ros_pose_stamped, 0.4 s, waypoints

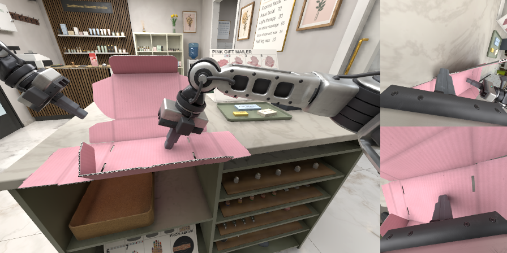R 471 -28 897, 21 39 -89, 9 -92 -38, 0. L 590 220 960, 13 -61 -78, -16 -79 59, 0. Base. Head -12 27. Camera 129 -18 1121, 87 -18 -45, -20 -98 0
right_pose: {position: {x: 0.4710, y: -0.0285, z: 0.8969}, orientation: {x: -0.973, y: -0.022, z: -0.115, w: 0.200}}
right_gripper: {position: 0.0000}
left_pose: {position: {x: 0.5901, y: 0.2198, z: 0.9601}, orientation: {x: 0.942, y: -0.057, z: 0.086, w: 0.319}}
left_gripper: {position: 0.0000}
base: {forward: 0.0000, left: 0.0000, turn_left: 0.000}
head: {pan: -0.202, tilt: 0.468}

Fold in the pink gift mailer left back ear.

right_pose: {position: {x: 0.4717, y: -0.0286, z: 0.8881}, orientation: {x: -0.974, y: -0.022, z: -0.113, w: 0.195}}
right_gripper: {position: 0.0004}
left_pose: {position: {x: 0.5931, y: 0.1900, z: 0.9138}, orientation: {x: 0.947, y: -0.033, z: 0.019, w: 0.318}}
left_gripper: {position: 0.0002}
